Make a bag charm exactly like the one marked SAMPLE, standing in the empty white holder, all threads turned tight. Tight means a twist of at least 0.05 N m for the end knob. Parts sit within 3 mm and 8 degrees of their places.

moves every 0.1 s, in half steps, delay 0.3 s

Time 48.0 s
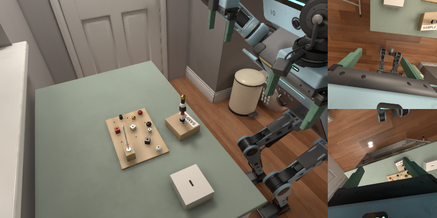C542 R542581437500600499529499404110e546564504 L565587343500600500470500595110e611570293

hold
B503503504
B511509515
B521518529
B529526540
B534530545
B533530545
B529526540
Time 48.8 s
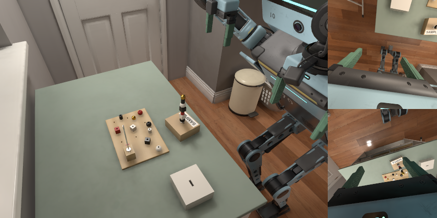C542 R538581424499600499535499406110e540564494 L566587332499600500464500593110e613570287

B521519530
B511509516
hold
hold
hold
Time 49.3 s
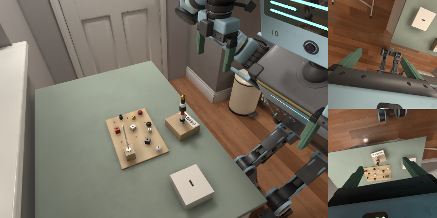C542 R529581389500600500548500412110e520564458 L570588302500600501451499587110e624570264

hold
hold
hold
hold
hold
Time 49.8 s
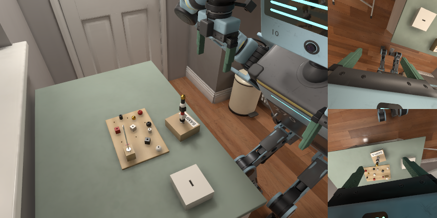C542 R529581390500600499548499412110e519564456 L570587302500600500451500587110e625570263

R498500499500500500460
R492504498501504498460
R482508495504510497460
R466516490505520496460
R453522485504528493460
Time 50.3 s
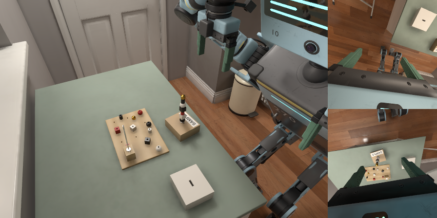C542 R528581390500600499547499412089e519564456 L570587302500600500451500587110e625570263

R445524483502532492470e491510491
R442526481503534490500
R441526483503536490500
R441526483500534491500
R441526483500534491500
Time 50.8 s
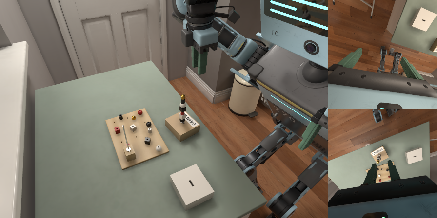C542 R516587386508600502523500403030e516567453 L570587302500600500451500587110e625570263

R442526481500534491500
R440526480500534491500e492512482
R440526480499534490500e493512480
R442526481499534490500e492514477
R439526482496536491500
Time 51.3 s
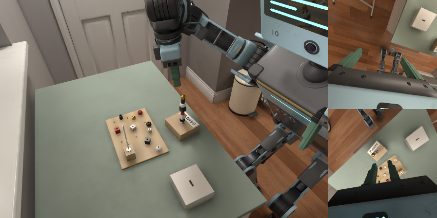C542 R501593382516599499494500400030e513571449 L570587302500600500451500587110e625570263

R442526481496534491500
R441526483496534491500
R439526482496534491500
R440526480495534493500
R442528481495534493500
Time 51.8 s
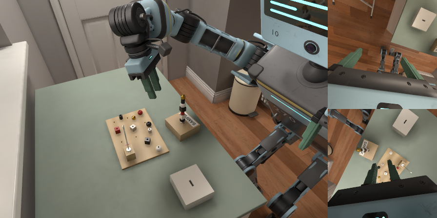C542 R484601377525596489460500409030e510576441 L570587302500600500451500587110e625570263

R442530481495534493500
R444534478492534493500
R445540476492534493500
R452546476494532494500
R460554473495528497500
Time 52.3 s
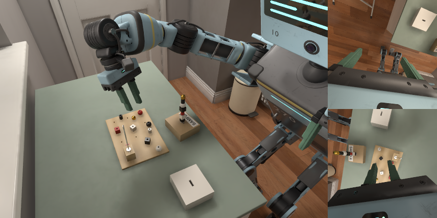C542 R469607372527593477435500424030e509581433 L570587302500600500451500587110e625570263

R477550476495518497500
R493542480497510498500
R502528488
R503516495
R501506498
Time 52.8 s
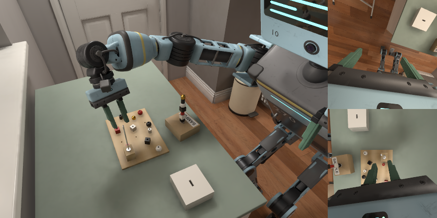C542 R459620366525591466419500441030e507589426 L570587302500600500451500587110e625570263

hold
hold
hold
R502512497
R504526493
R506542490
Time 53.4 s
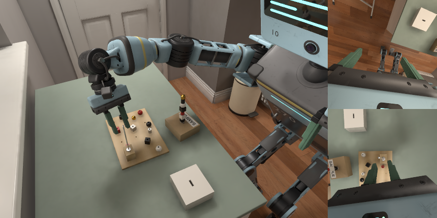C542 R459623364525591466418500442030e506591428 L570587302500600500451500587110e625570263

R509552484e492516514
R511552483
R511544483
R510534487
R507522492
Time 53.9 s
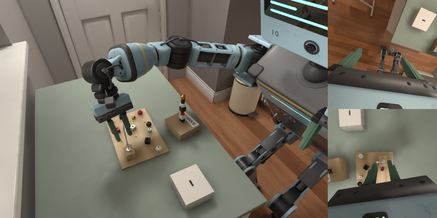C542 R461632362524591466418500442030e505594430 L570587302500600500451500587110e625570263

R502512497
R501506498
hold
R500500500500500500470
hold
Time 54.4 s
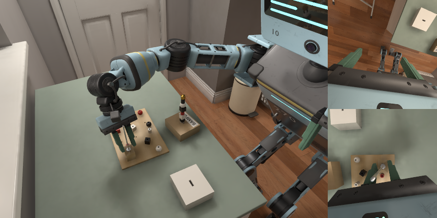C542 R463640359524591465418500442030e504597431 L570587302500600500451500587110e625569263

hold
hold
hold
hold
hold
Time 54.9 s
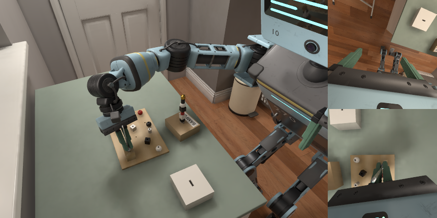C542 R463640359524591465418500442003e504598431 L570587302500600500451500587110e625569263

hold
R500486500
R501470498
R501452498
R503442499
R511436492
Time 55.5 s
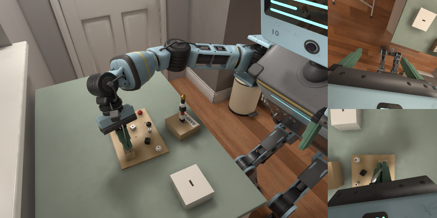C542 R463637359525591465418500442003e504596430 L570587302500600500451500587110e625569263

R524440486
R549462470
R572486457
R584502448e503484515
R584508448
